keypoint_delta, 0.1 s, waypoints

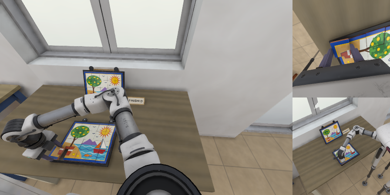R -460 591 200, 2 100 0, 17 -1 99, 54. Base. Camera 639, 0 71 70, 100 0 0

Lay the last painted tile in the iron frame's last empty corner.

R512505499503499508489500492 B500500500
